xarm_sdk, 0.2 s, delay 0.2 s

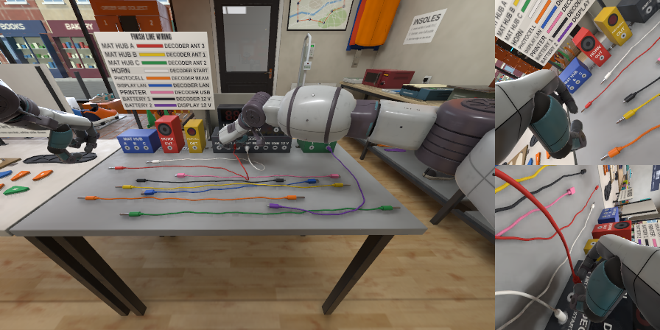R 929 54 67, 66 -11 -75, 3 99 -12, 0, tips 23 44 133, 27 72 136, 9 56 78. L 700 497 150, 10 26 -96, -100 1 -10, 5, tips 24 -40 133, 26 -77 135, 9 -54 93. Base. Head 0 33. Camera 267 0 397, 84 0 -55, 0 -100 0
right.set_servo_cartesian([929.4, 54.4, 66.8, -170.8, 40.9, -175.8])
right.set_gripper_position(0)
right.move_thumb(23.4, 43.9, 133.1)
right.move_index(26.8, 72.1, 135.9)
right.move_middle(8.9, 55.9, 78.2)
left.set_servo_cartesian([699.8, 496.5, 149.6, -174.2, 15.3, -88.8])
left.set_gripper_position(38)
left.move_thumb(24.2, -39.9, 133.0)
left.move_index(26.3, -77.1, 135.3)
left.move_middle(8.9, -53.9, 93.2)
base.move(0.0, 0.0, 0.0)
head.move(0.0, 33.1)

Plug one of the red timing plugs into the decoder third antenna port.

right.set_servo_cartesian([941.1, 47.1, 32.6, -170.8, 41.3, -175.3])
right.set_gripper_position(1)
right.move_thumb(24.0, 50.4, 130.1)
right.move_index(28.1, 65.2, 132.1)
right.move_middle(8.9, 56.1, 78.0)
left.set_servo_cartesian([699.8, 496.3, 149.3, -174.2, 15.3, -88.8])
left.set_gripper_position(41)
left.move_thumb(24.2, -39.3, 133.2)
left.move_index(26.5, -76.8, 135.6)
left.move_middle(8.9, -54.0, 93.3)
base.move(0.1, 0.0, 0.0)
